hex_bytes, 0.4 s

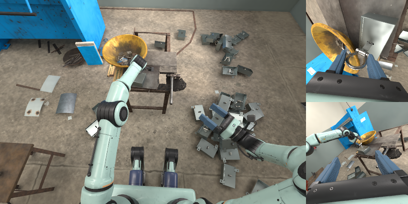R 246 561 241, -68 7 73, 70 32 63, 94. L -122 682 605, -23 78 58, -39 47 -79, 56. Camera 823, 0 89 46, 100 0 0

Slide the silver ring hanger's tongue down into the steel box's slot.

8008008008008008000008A687B8A98246998ED81B
